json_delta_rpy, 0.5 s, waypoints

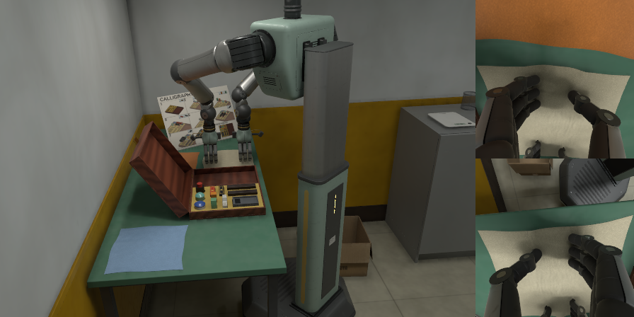R 386 -68 18, -1 0 -100, -73 68 1, 43, tips 0 -30 144, 23 30 146, 0 30 146, -23 29 146. L 500 54 18, -1 1 -100, 73 -68 -1, 45, tips 0 31 144, 23 -32 146, 0 -32 146, -23 -31 146. Base. Camera -878 1243 858, 64 -64 -42, -72 -69 -4

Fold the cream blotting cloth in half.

{"right": {"position": {"x": 0.6, "y": -0.8, "z": -2.3}, "rotation": {"roll": -0.1, "pitch": 0.1, "yaw": 0.0}, "grip": 0.29, "thumb": {"thumb_x": 0.0, "thumb_y": 2.7, "thumb_z": 0.0}, "index": {"index_x": 0.0, "index_y": -3.9, "index_z": 0.0}, "middle": {"middle_x": 0.0, "middle_y": -3.0, "middle_z": 0.5}, "ring": {"ring_x": 0.0, "ring_y": -3.8, "ring_z": -0.3}}, "left": {"position": {"x": 0.2, "y": 0.0, "z": -2.5}, "rotation": {"roll": -0.1, "pitch": 0.0, "yaw": -0.1}, "grip": 0.28, "thumb": {"thumb_x": 0.0, "thumb_y": -3.3, "thumb_z": 0.4}, "index": {"index_x": 0.0, "index_y": 6.4, "index_z": 0.0}, "middle": {"middle_x": 0.0, "middle_y": 6.5, "middle_z": 0.0}, "ring": {"ring_x": 0.0, "ring_y": 4.9, "ring_z": -0.3}}, "base": {"forward": -0.1, "left": 0.1, "turn_left": 0.0}}
